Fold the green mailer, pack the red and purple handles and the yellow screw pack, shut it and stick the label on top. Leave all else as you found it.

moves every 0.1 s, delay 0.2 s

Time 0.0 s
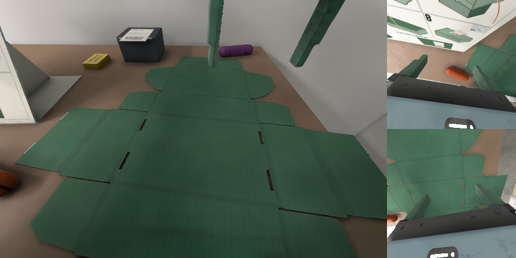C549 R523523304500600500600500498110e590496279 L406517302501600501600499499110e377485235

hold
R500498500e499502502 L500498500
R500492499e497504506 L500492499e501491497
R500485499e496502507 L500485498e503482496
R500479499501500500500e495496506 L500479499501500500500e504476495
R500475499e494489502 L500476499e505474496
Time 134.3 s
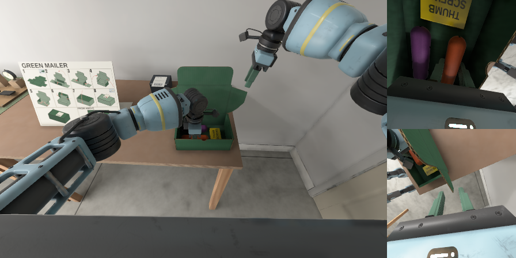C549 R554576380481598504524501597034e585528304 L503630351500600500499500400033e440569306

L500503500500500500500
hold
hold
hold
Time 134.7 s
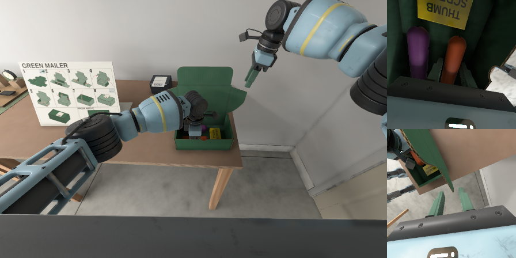C549 R554577380481598504524501597034e585529304 L503633351500600500499500400042e441570305

hold
hold
hold
L500492500
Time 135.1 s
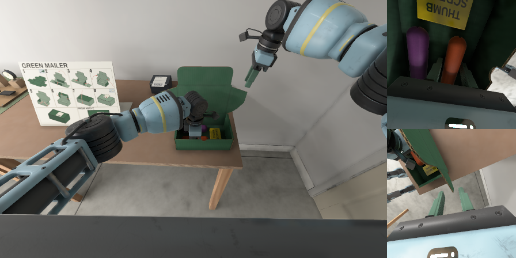C549 R554576380481598504524501597034e585528304 L503632351500600500499500400042e440570305

L500482500e496488504
L500470500
L500462501
L499457501
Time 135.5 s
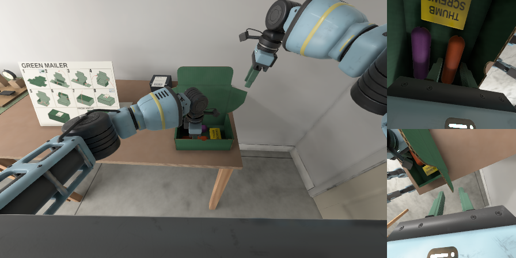C549 R554576380481598504524501597034e585528304 L503627351500600501499501400042e440568306

L497456502500500500492
L490457505500498498500
L482457508500496497500
L474458512500494496500e476479501
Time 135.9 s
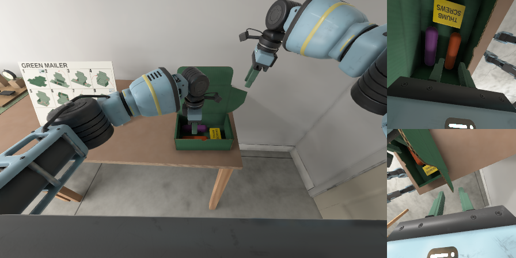C549 R554576380481598504524501597034e585528304 L502609352500600501499501400034e437559308

L471459514500494495500
L469462517500494495500
L468464520500494495500
L468468525500493495500
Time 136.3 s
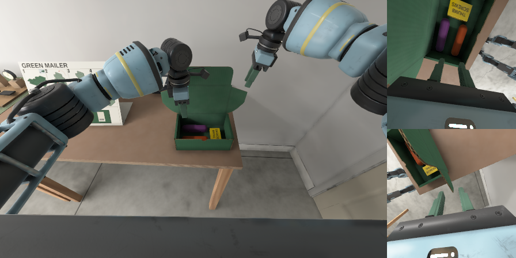C549 R554576380481598504524501597034e585528304 L491591357507600501508501400034e428551309

L468473529500493495500
L470481533500494495500
L475489535500494496500
L483496530500495497500
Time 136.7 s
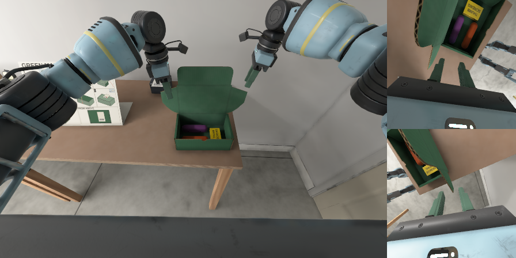C549 R554576380481598504524501597034e585528304 L477578368514599502517500402034e422545308

L490500521
L496502511501499499500
hold
hold
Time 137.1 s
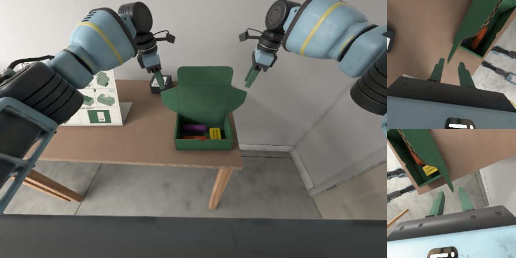C549 R554577380481598504524501597034e585528304 L470576379518598502523498403034e428541309

hold
R499507499 L501506500
R497515499 L502513499500500501500
R496520499 L503518498
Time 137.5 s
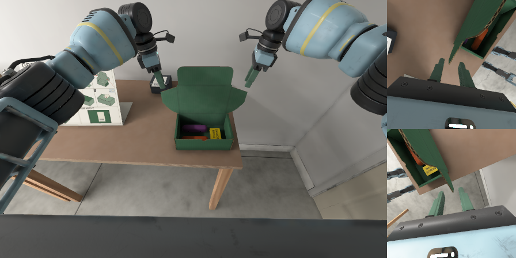C549 R554577380481598504524501597034e585528304 L471577379519598503523499403034e428541309

R495521498 L504520498
R496519498e503505500 L504519498
R497517498500501500500 L503515499
R498509499 L501508499
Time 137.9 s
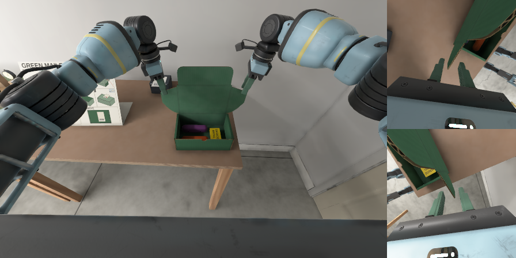C549 R552585379481598504524501597034e587532304 L472584379518598503523499403034e427545309

L501503500
R500500501
R500500501500500500466 L500500500500500500466
hold
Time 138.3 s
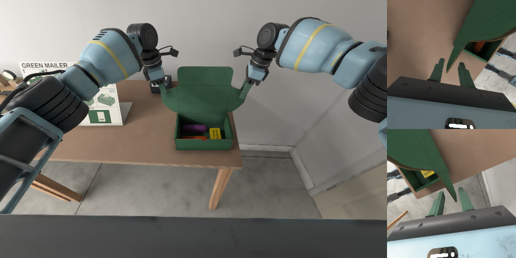C549 R552589379481598504525501597034e587533304 L473588379518598503523499403034e427547309

L500501500
hold
R501500500500500500500
hold
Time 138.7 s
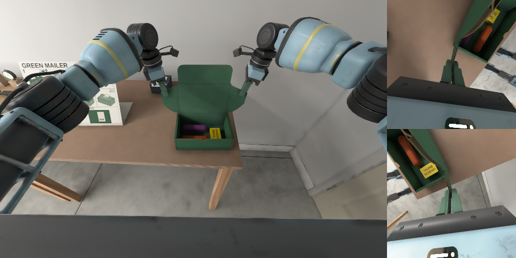C549 R552589379481598504525501597003e587533304 L473588378518598503523499403002e427547309

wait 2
R501500500 L499501500
R500500496501503500500 L499501497501496501500e491499499
R499500492501507500500 L500500493501493501500
R498500488500511500500 L502500488500488501500
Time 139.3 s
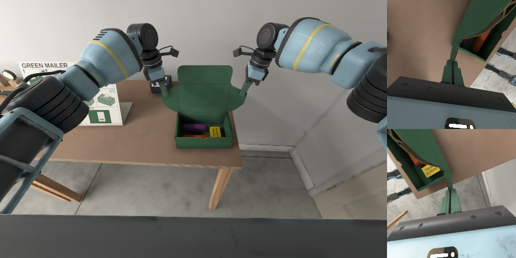C549 R552589379481598504525501597002e587533304 L473588378518598504523499403002e427547309

R497500486500515500500 L503500486500485501500
R496500487500517500500 L504500488500483501500
R495500490499518500500 L505500491499482500500
R495500492499518500500e504491497 L505500492499481500500
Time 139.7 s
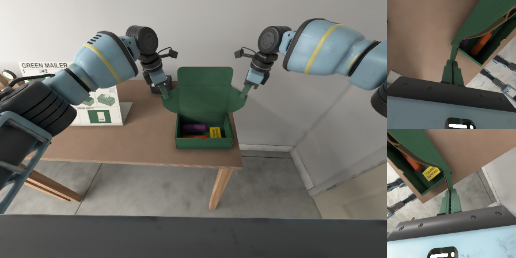C549 R551589374482598509542499591002e595531301 L474588374517598509540501408002e420549307

R494500493499519500500 L506500493499481500500
R494500493499519500500 L506500493499482500500
R493500494499518500500 L507500494499482500500
R493500494499518500500 L507500494499482500500e502497501
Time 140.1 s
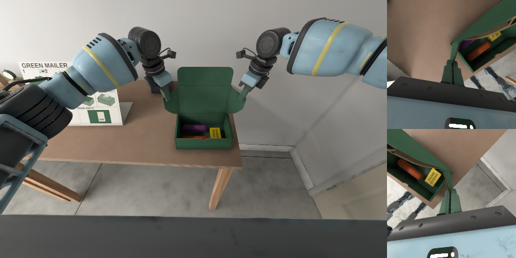C549 R549589371485598513566500575002e598527299 L475588371514598513564501423002e417550307

R492500494500518500500 L508500494499481500500
R492500494500518500500 L508500494499481500500
R492500495500518500500e495491500 L508500494500482500500
R491501495501518500500e494490500 L508500494500482500500
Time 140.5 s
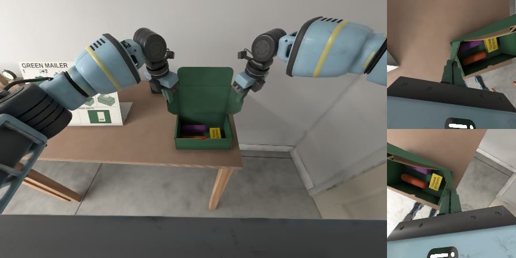C549 R546589369489598517584500555002e598525298 L478588368510598517583501444002e417550307

R491501495501518500500e494492500 L509501494501482500500
R492502495502518501500e495493500 L509501494502482499500
R492502494503518501500 L509502494503483499500
R492503493505517501500 L509503493504484499500
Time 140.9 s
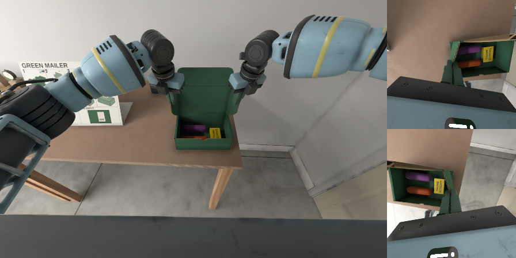C549 R543589367494597521596500530002e597521298 L481588366505598521595501469002e418551307

R492505492507516501500 L509504491506484498500
R493507491510514502500 L507506490509486498500
R495509489512511502500 L506508488511490498500
R496511488514507501500 L505510487514493498500
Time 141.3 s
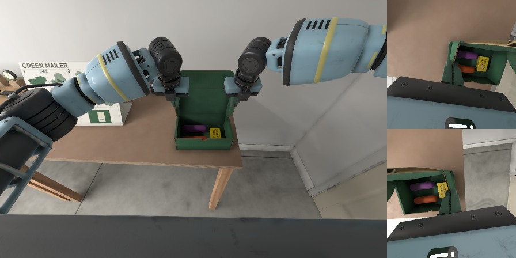C549 R540590364499595532600500505002e596518297 L484590363501595532600501494002e418553307

R498513487516505501500 L503512486515496499500
R499515486517502500500e509509499 L502514486516499499500
R499516487517500500500e510516502 L502515487517500499500e488512494
R499516489517500500500 L501515488516500500500e490512495
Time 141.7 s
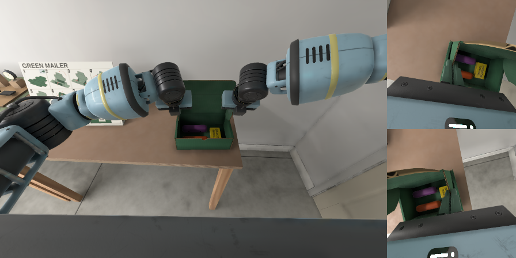C549 R538595359501585553600502494002e598515295 L486594358499585553600499504002e414558305

R499515491515500500500e505524505 L501514489514501500500e493513495
R499512493511499499500e506525504 L501512492511501500500e496511496
R499508496507499499522e504520503 L502508495507501500500
R499505498503500500500 L502504497
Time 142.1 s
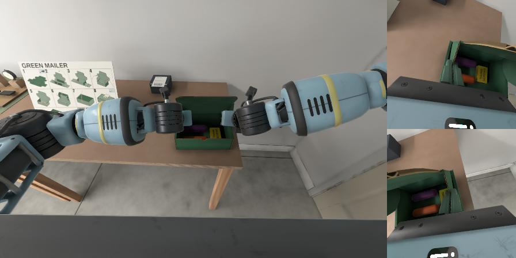C549 R538601354501569573600504495002e602523296 L486600353499569573600497504002e409563302

hold
hold
R501499500
R502495495
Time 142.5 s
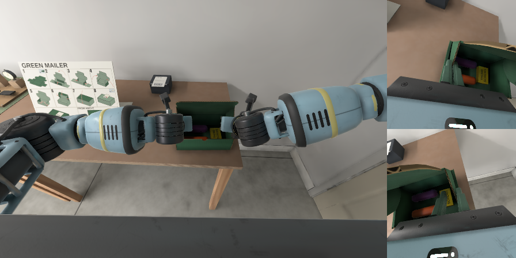C549 R538602353501565576600504495024e603529297 L486601352499565576600497504002e409565302

R502490489500499499500
R504485485500497499500
R507482484499494499500
R512483488497490499500
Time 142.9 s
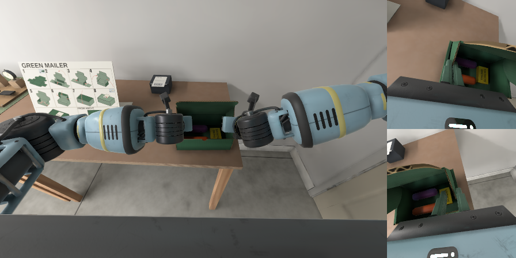C549 R538599349501565576600503496024e604527296 L486601352499565576600497504002e409565302

R514485492496485498500
R515485495495483498500e536496469
R515485496495482498500e535503468
R513484497496482498500e530503470
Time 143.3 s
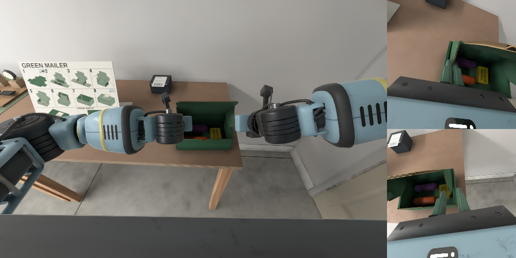C549 R543592345489569572599501514024e614522287 L486601352499565576600497504002e409565302

R511484498496482498540
R507484501495483497540e513495482
R505484503495483496534e506495489
R503486504494483495500
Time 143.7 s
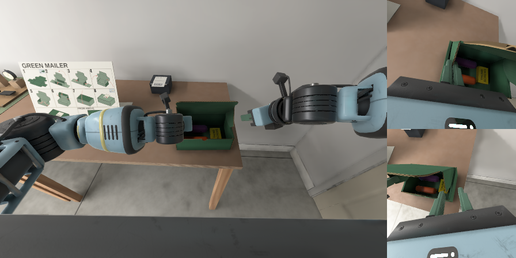C549 R549585344474573563592500539039e627522275 L486601352499565576600497504002e409565302

R501486505494483495500
R499485507494483495500
R497486507494483495500
R496487507494483495500
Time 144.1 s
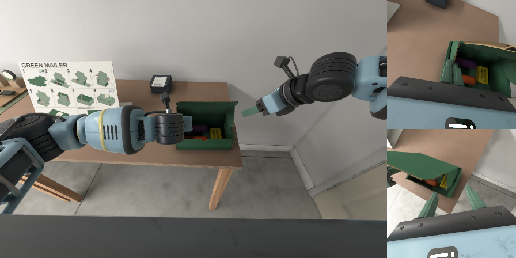C549 R550579345465580548580498560066e628519272 L486601352499565576600497504002e409565302

R494488508495483495500
R492489508495483494500
R491490508495484493500e480493518
R486489510498485491500e474487519
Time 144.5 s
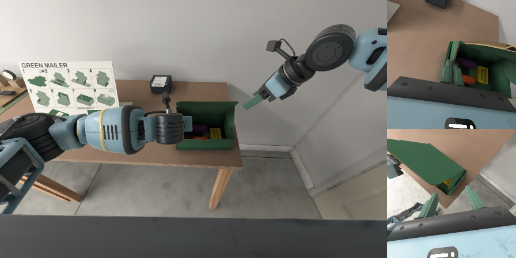C549 R548573349461586532562499578066e624517276 L486601352499565576600497504002e409565302

R481490512502487488500e471486519
R477493513504488487500e467485519
R475496513504489486500e463487520 L500502500
R474495513504489486500e462490519
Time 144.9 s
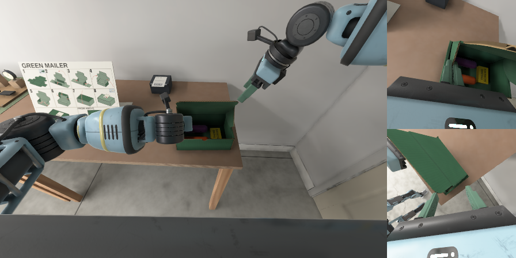C549 R541568353469592524544492590066e613513284 L486601352499565576600497504002e409565302

R473496512504488487500e462492517
R474498511504488487500e462492514
R474500508504489487500e461492512
R474504505504489487500
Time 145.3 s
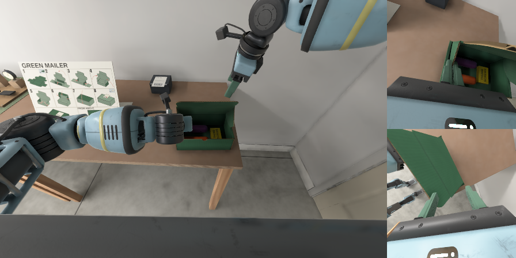C549 R529567359484595525524480595066e597508293 L486601352499565576600497504002e409565302

R476506502504489488500
R482507500503492491500
R489504499502495495500
R495502500501498498500
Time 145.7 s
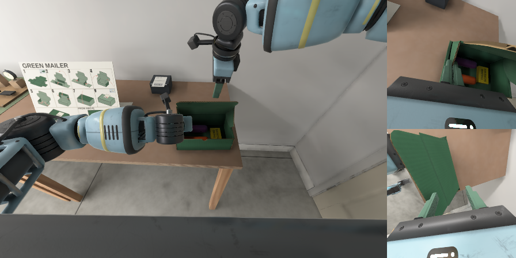C549 R519569361497596528504472596066e582507297 L486601352499565576600497503002e409565302

hold
R500500500500500500500
hold
L500501500499501499529
hold
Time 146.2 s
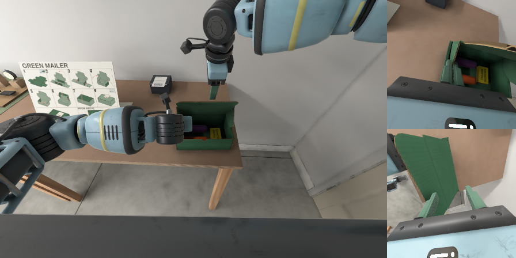C549 R516570360500596530500470596066e578506298 L486601352499565576600497504002e409565302

hold
L500500501
R500500500
L498505501503500501500
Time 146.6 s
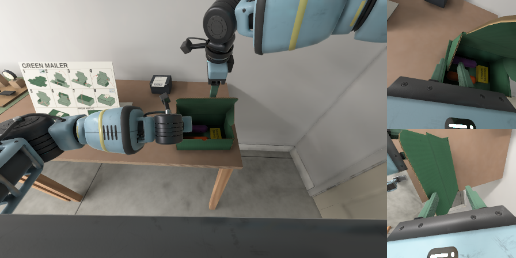C549 R517569360499595530501470595066e578506298 L486602352500566575600497503031e409565301

L496511501506500501500
L495518501509501501500
L494522501512501501500
L496522500512501501500
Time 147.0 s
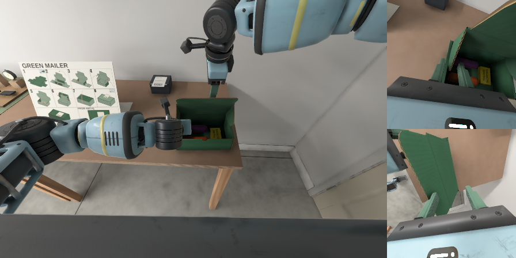C549 R516569360499595530501470595066e578506298 L485605353500561579600497502031e408567301

L498521500511501502500e501514496
L500517500509501502500
R500501499 L501513499507501501476
R500504494 L500507500504501500500
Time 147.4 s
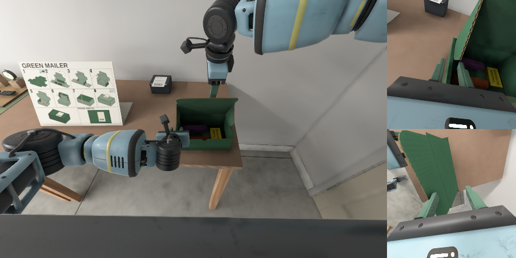C549 R517569360499596530500470596066e578506298 L484614353500547588600500500031e407574298

R501508489 L500503500
R502510486e505496497
R502513484
R501517482
